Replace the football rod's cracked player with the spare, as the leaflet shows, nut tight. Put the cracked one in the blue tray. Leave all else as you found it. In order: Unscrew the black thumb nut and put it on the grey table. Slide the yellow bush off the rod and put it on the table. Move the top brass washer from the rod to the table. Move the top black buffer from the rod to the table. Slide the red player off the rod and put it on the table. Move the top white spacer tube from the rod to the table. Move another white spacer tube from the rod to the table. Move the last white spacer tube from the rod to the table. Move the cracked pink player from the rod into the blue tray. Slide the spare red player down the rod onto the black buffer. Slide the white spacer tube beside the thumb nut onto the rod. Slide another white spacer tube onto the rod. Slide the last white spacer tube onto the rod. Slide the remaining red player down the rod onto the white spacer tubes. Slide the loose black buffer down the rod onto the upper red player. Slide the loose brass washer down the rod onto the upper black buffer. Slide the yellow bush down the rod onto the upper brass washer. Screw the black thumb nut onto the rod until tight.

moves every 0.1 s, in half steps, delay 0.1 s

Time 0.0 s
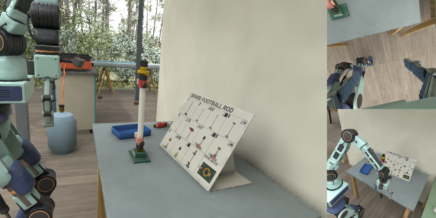C513 R424553422500600500537500407138e396429486

hold
R500494500
R500480500e498482500
R500464500e500464500
R500456498e500456500
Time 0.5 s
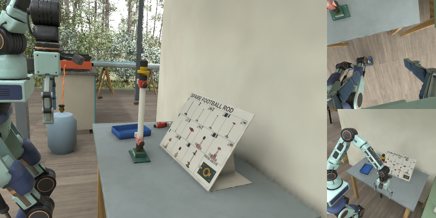C513 R424550422500600500537500407138e396427486

R500458500e500458500
R500468500e504464498
R500484500e504480498
R500498500
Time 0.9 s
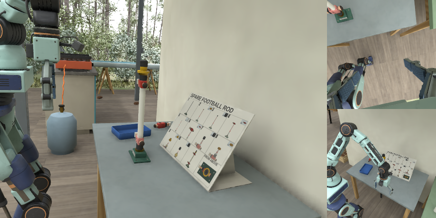C513 R424542422500600500537500407138e396418486

hold
hold
hold
B499498500
B494493500
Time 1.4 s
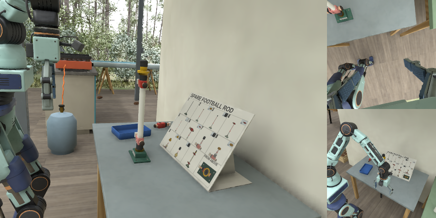C513 R424542422500600500537500407138e396418486

B488485500
B482477500
B479472500
B478470500
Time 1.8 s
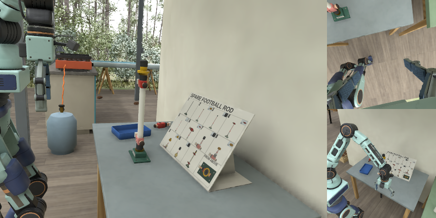C513 R422542415500600500537500407138e394418479

B479473501
B482477501
B488484500
B495493500
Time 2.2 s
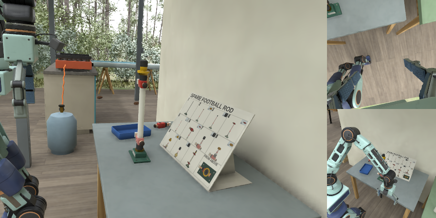C513 R417542401500600500537500407138e390418464

hold
hold
hold
R500500498
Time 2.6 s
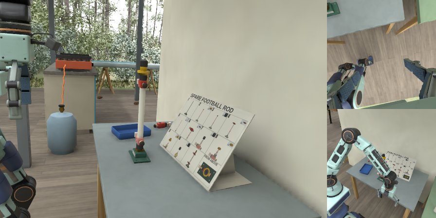C513 R417542399500600500537500407138e389418462

hold
hold
R509494511500502500460
R520488525500504500460
R535476545500506500460
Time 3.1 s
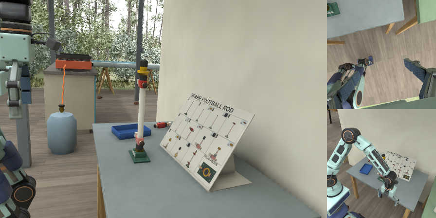C513 R418542400500600500536500407137e389418463

R549468563500508500460
R560462576500512500460
R562460580500514500460
R562460580500514500470
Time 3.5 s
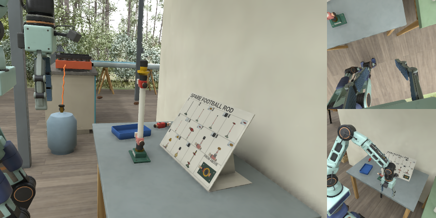C513 R428535413500600500530500405086e386415472

R562462580502514500500e496496548
R560462582502516500500
R562460584502516500500
R560460582500516500500
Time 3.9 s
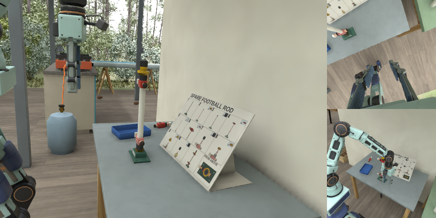C513 R441526431500600500519500402056e384413483

R560460582500518500500
R560462582502518500500
R560460584502518500500
R558462584502516500500
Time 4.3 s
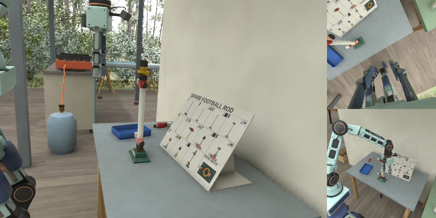C513 R454517449500600499506499400056e384414491

R556466584502516500500
R557466586502516500500e517522537
R555468586500516500500
R555470590500514500500
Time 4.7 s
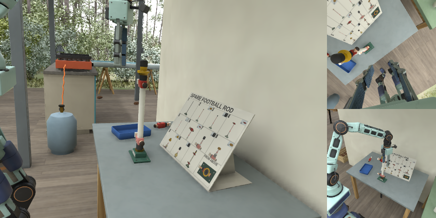C513 R467509468500600500493500400056e387418498

R553472590502512498500
R551474586502512498500
R544478581502512500500
R533486560
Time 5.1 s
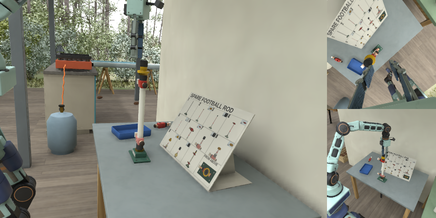C513 R478502488500600500482500402056e393424505

R521492537500504500500
R509496517
R502498506502500498500
hold
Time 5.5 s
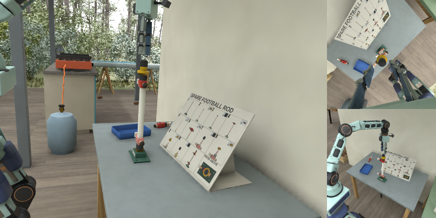C513 R483500497499600499478499402056e396428507

hold
R502510498
R502520496
R500532494
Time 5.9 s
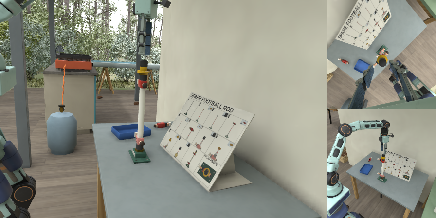C513 R483501497500600500479500402056e396428507

R498540494
R500534498e503508512
R500522500500500500463
R500514500
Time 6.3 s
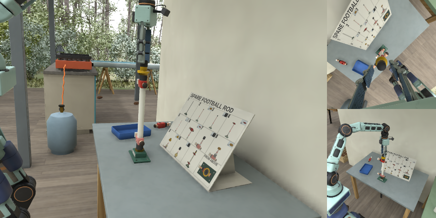C513 R483508496500600500479500402056e397429509

R500508498
hold
hold
R500500500
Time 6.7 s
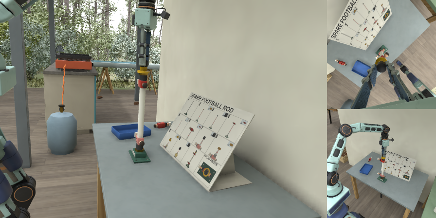C513 R483510496500600500478500402031e397430509

hold
hold
hold
R500500500500468500500
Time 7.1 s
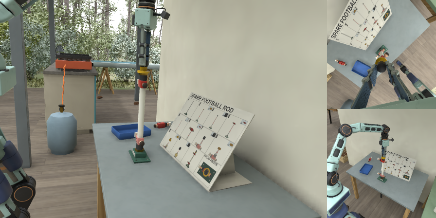C513 R483510496500600500478500402030e397429509

R500500500500432500500
R500500500500412500500
R500500500500404500500
R500500500500400500500
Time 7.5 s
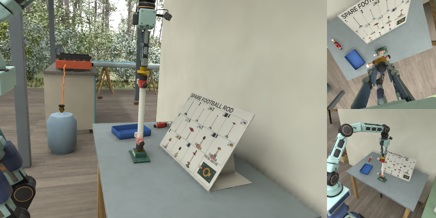C513 R483510496500600500530500405030e397428506

R500500500500400500500e499492484
R500500500500400500500
R500500500500400500500
R500500500500398500500
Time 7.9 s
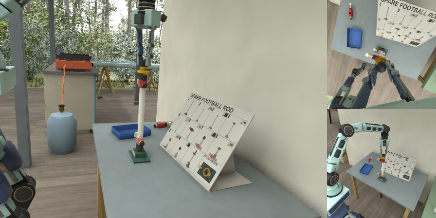C513 R483510496500600500588500452030e397426502

R500500500500398500500
R500500500500400500500e499496484
R500500500500400500500
R500500500500398500500
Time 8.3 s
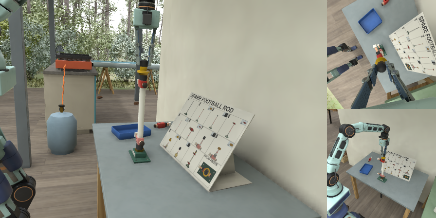C513 R483510496500600500597500526030e397424497

R502502500500398500500
R502502500500400500500
R502502500500402500500
R502502500500422500500
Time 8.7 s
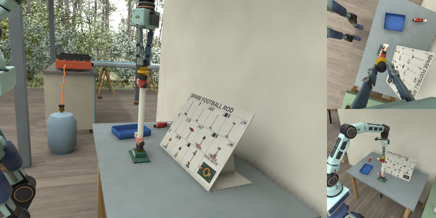C513 R483510496500600500551500586030e397423492

R502502500500446500520e502500494
R502502500500470500500
hold
hold
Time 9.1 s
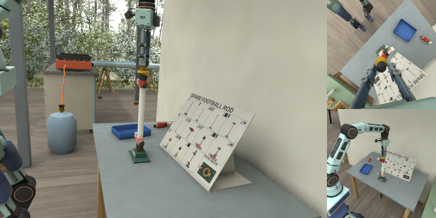C513 R483510496500600500518500598044e397423490

hold
hold
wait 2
R500498500500534500500
R500498500500568500500
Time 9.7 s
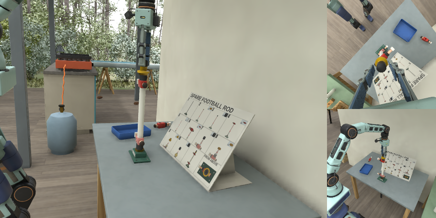C513 R483510496500600500522500597050e397423490

R500500500502588500500
R500500500500600500500
R498500500500604500500e500504526
R500500500500604500500
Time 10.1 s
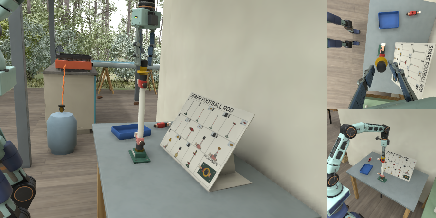C513 R483510496500600500579500561050e397424493

R500500500500604500500
R500500500500602500500
R500500500500604500500
R500500500500604500500e502510526
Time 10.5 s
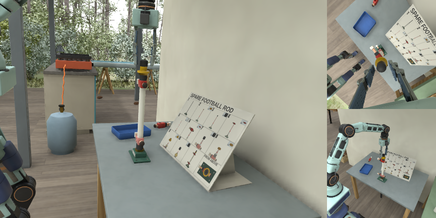C513 R483510496500600500599500487050e396424498

R500500500500604500500
R500500502500602500500
R500500500500604500500
R500500500500604500500
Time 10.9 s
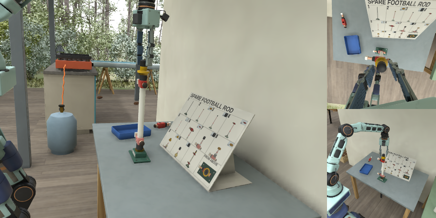C513 R483510496500600500560500420050e396426503

R500500500500604500500e502512526
R500500500502604500500
R500500500502602500500
R500500498500604500500
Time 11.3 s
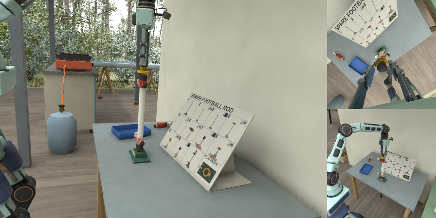C513 R483510496500600500485500401050e397428508

R500500500500604502500e504520528
R500500500500604500500
R500500500500602500500
R498500500500604500500
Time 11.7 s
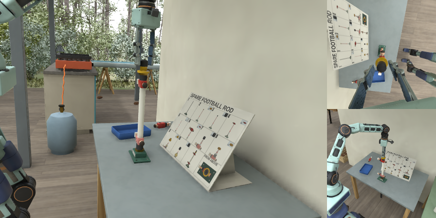C513 R483510496500600500419500441050e397432513

R500500500500604500500
R500500500500604500500e506522524
R500500500500604500500
R500500500500604500500
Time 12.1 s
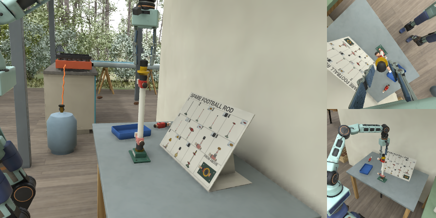C513 R483510496500600500401500516050e398436518

R500500500500604500500
R500500500500604500500
R500502500500604500500e507524519
R500500500500598500469
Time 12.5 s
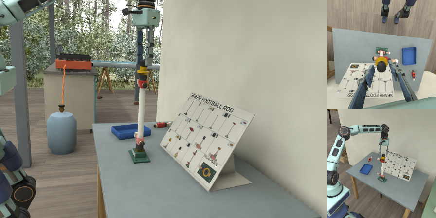C513 R483510496500600500443500582050e399439521

R500500500500578500500
R500500500500556500500
R500500500500530500500
hold
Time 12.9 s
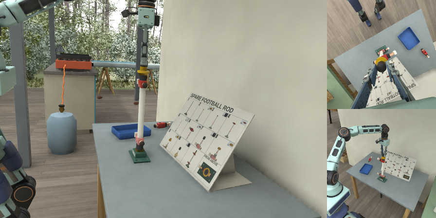C513 R483510496500600500492500600031e400443524

hold
R500500500500466500500e500498498
R500500500500430500500
R500500500500410500500
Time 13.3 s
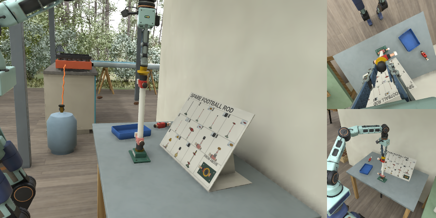C513 R483510496500600500476500597030e400443524

R500500500500400500500
R500500500500398500500e495482484
R500500500500396500500
R500500500500396500500
